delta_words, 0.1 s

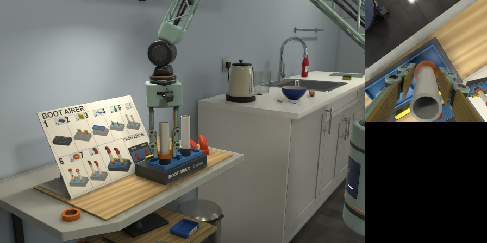R -65 407 1245, 0 100 0, -99 0 -17, 51. Base. Camera 518, 0 24 97, 100 0 0

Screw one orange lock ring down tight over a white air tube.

R down 2 cw 4 close 9 B500500500
